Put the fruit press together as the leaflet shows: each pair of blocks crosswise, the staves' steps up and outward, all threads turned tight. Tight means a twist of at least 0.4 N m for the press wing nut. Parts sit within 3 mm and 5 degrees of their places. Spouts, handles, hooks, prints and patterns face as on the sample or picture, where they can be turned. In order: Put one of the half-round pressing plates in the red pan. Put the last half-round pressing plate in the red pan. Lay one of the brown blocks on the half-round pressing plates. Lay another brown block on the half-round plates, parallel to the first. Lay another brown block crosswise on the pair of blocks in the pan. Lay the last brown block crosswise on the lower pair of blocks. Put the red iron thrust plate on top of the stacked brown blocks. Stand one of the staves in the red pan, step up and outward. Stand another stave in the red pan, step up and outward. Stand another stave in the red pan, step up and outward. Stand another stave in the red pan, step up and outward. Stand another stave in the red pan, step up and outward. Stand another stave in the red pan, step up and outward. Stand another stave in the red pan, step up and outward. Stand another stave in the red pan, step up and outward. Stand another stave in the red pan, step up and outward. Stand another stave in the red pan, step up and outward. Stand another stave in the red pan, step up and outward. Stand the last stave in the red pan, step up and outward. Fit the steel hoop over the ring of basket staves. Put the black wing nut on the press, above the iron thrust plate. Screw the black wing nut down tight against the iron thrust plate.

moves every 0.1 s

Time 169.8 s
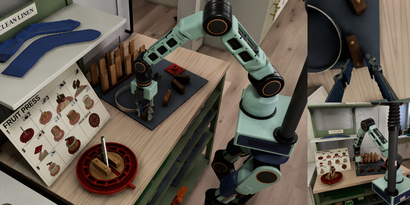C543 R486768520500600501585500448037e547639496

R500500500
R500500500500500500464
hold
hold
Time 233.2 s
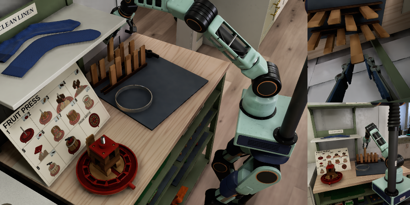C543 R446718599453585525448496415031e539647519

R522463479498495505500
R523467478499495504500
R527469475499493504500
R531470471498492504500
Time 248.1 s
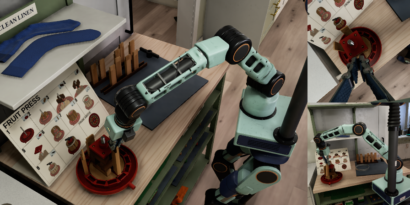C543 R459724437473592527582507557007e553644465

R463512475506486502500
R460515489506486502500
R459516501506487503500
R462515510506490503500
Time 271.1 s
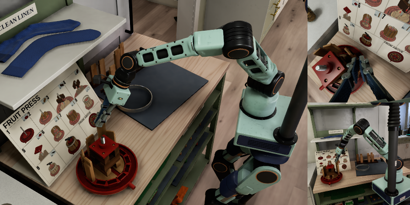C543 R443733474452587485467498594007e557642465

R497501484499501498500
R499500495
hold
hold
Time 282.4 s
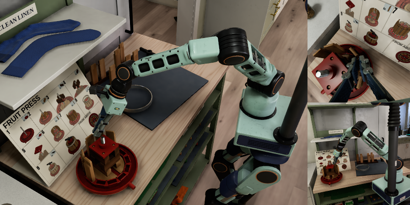C543 R442739469454588485467499594007e554645464

R500506500
R500505500
R500505500
hold
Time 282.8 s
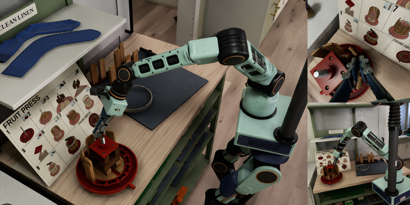C543 R442740470454587485467499594007e553645464

R499501500
hold
R500501499
hold
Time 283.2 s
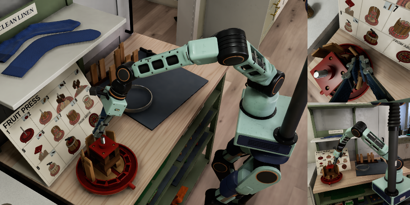C543 R442740469454588485467499594007e553645464

hold
hold
R500501500500500500510
R500501500500500500507
hold
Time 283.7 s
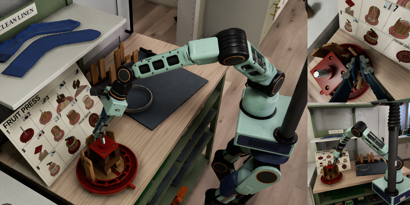C543 R442741469454587485467498594013e553645463

hold
R501496501
R506487502
R509482506
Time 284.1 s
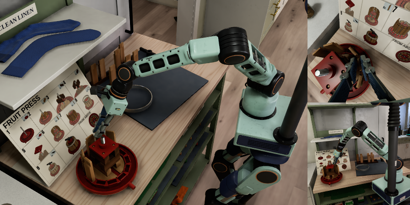C543 R442739470454588485467498594014e555644464

R508485512499498501500
R504491522499497503500
R500496536498495505500
R499499546498494506500
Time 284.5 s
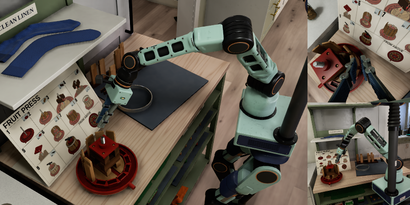C543 R445734479451585482463498593014e557638472

R497502552498493507500
R497503551498493507500e487498533
R496503551498493506500
R496503551499493506534
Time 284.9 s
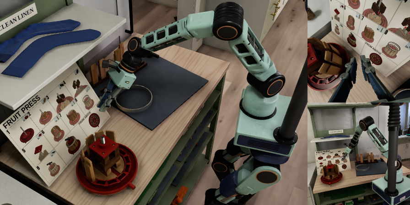C543 R444735502445579474454497589014e552636487

R495503552499493507500
R495502552498493507500
R495503551498494506500
R495502551499494506500e479517530
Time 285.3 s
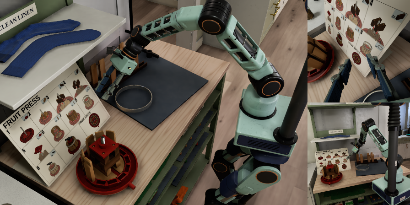C543 R443736525441573467446494584048e544640502

R494501551499493505500
R493501551499493505500
R493501552498494506500
R492500552498494506500
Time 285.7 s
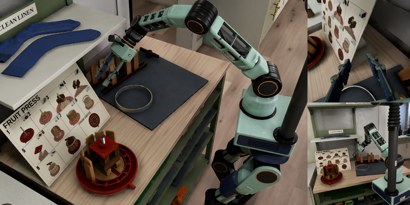C543 R440737547439568459438491578048e536650518

R491500551498494505500
R490501551498493505500
R489503550498493506500e491546549
R489505548498494506500e495552550
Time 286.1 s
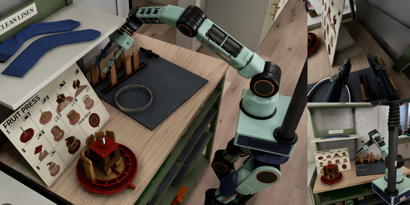C543 R436737570440562450430488570048e531668539

R489507538498495505500e500553546
R491506527498496504500
R495502512
hold
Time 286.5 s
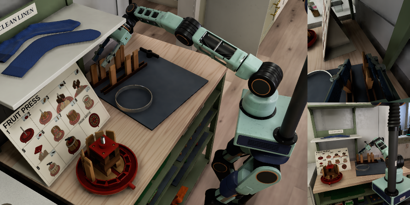C543 R434740582441559445426487565048e532687555

hold
hold
hold
R495505496
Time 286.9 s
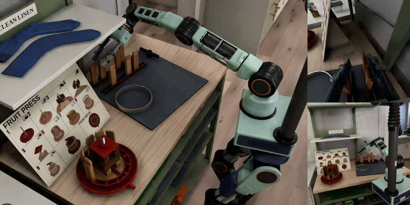C543 R433740582440558445426486566048e532686555

R490510492
R488512490
R489510491
R494506494500500500500
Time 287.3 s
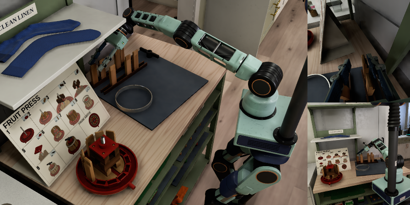C543 R429744579440558445426486566048e530690554

hold
R500500500
R500499500500500500460
R500500500500500500460
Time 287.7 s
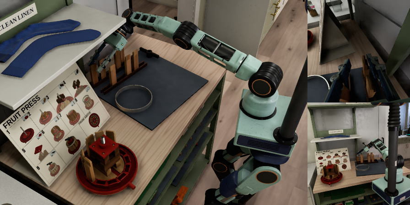C543 R428745577440558445426487566048e530691553

R500500500500500500460
R500500500500500500460
hold
hold
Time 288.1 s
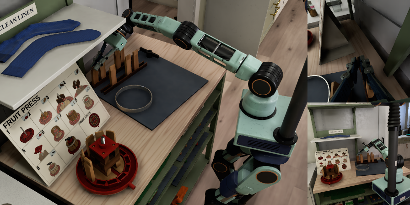C543 R428745578440558445426486566009e530691554

hold
hold
R501499500
R501491500
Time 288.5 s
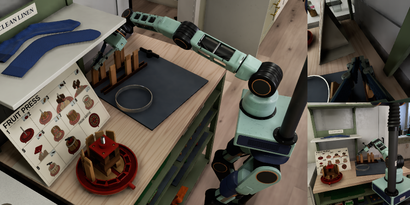C543 R428745578440558445426486566007e530691554

R502482499
R505479493
R510488485500499499500
R517490472500498498500
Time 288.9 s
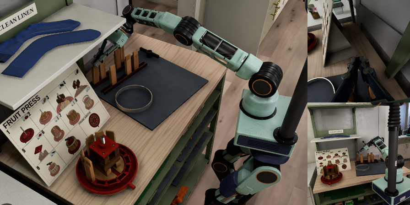C543 R430738574440558445426487566007e530682550

R524489462500497497500
R527489455499496497500e504456462
R526492453499496497500e506462464
R524494452499496498500e509466467
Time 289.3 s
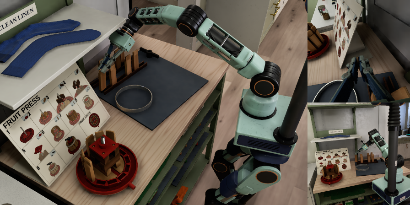C543 R441734556444559442423489563007e532661533

R522494451499495498500e510472470
R517496451499495498500
R513498450499495498500
R509499451499495499500
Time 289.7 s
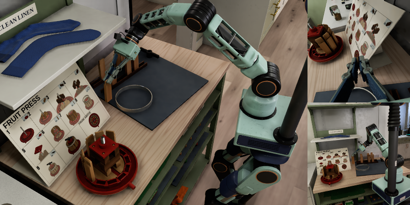C543 R448732535449559438420492559007e537650521

R505499452499495499500
R500500452499494500500e502494480
R496502449498494500500e499498480
R491503448498494501500e497500481
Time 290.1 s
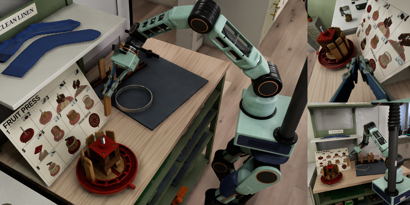C543 R448732513454558433415493552007e538646512

R488503450499494501500e495503483
R484504452499494501500e492508485
R480504453499494501500e489512486
R477504454499493501500e486516486
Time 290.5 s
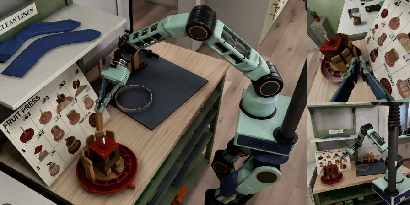C543 R441734491460557428410493544007e535650505

R476503454499493501500
R476502454499492501500
R478501456500492500500
R485500458500491498500
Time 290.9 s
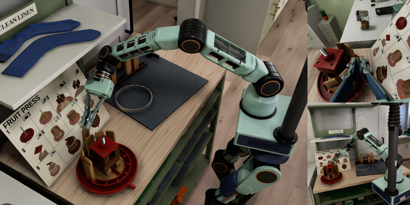C543 R430735471470557423405493531007e527660500

R493499463500492497500
R502498472501493496500
R509499480501494496500
R507499489
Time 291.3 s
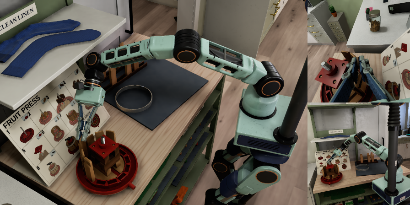C543 R430735458482559421402498521007e524666496

R503500497499499499500
hold
hold
hold
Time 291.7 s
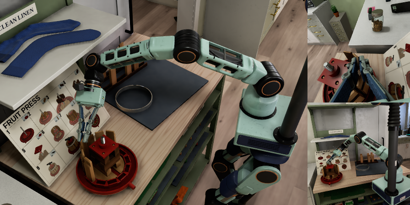C543 R431735457484558420402499520007e524666496

R499502500
R499504499
R500505499
R500505500
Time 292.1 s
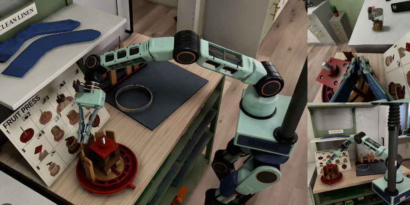C543 R430736456484558420402499520007e523667496

R500505500
R500505500e499504496
R501505500
R501505500
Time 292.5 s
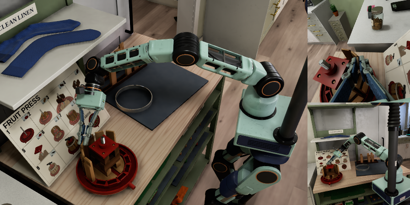C543 R430739456483558421402499520007e523668495

R500504500
R500505500
R500505500
R500506500
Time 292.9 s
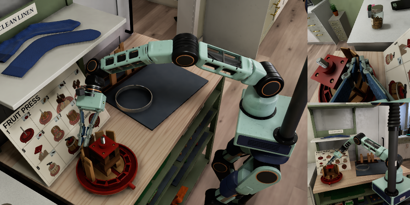C543 R430741457483558421402499520007e522669495

R500506500
R500505500
hold
hold
R499500500
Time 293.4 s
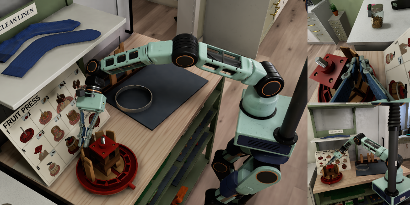C543 R430742456483558421402499520007e522670495

hold
hold
hold
R500500500500500500510
R500500500500500500507
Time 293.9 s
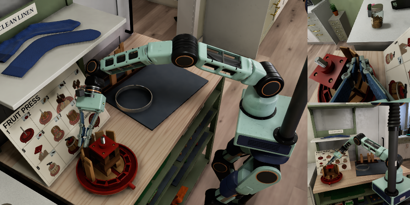C543 R430742457484559421402499520007e522670495

hold
hold
hold
R501494500
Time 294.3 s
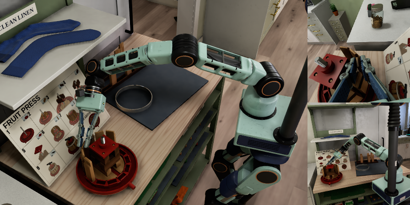C543 R430742457484558421402499520014e522670495

R501486500
R505484504501499502500
R511489510501499505500
R521492521502499508500
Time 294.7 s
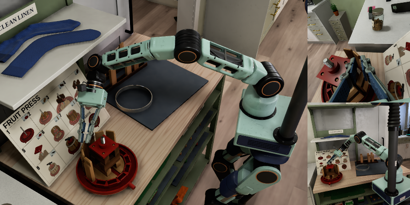C543 R433736458482559421402496519014e525664496

R529493531503499512500
R531493538504498513500e525465507
R530494541506497512500e523471508
R528495543507497510500e521476510
